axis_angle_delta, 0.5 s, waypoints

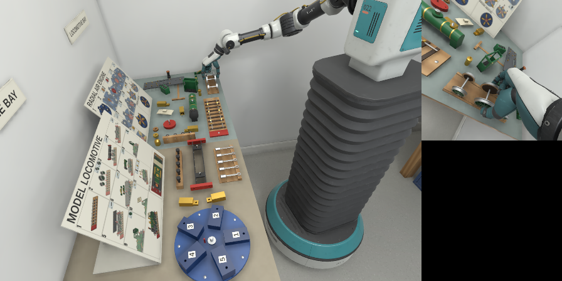R 416 -610 904, 0 0 -100, 98 -18 0, 42, tips 15 7 125, 15 85 125, 6 44 74, -10 40 66, -22 39 60. Base. Camera 734 599 1553, -17 -72 -67, -95 29 -8

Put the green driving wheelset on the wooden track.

position: 0.0 0.0 0.0; gripper: 3.1; thumb: 0.0 0.8 0.0; index: 0.0 -0.7 0.0; middle: 0.0 0.0 0.0; ring: 0.0 0.0 0.0; little: 0.0 0.0 0.0
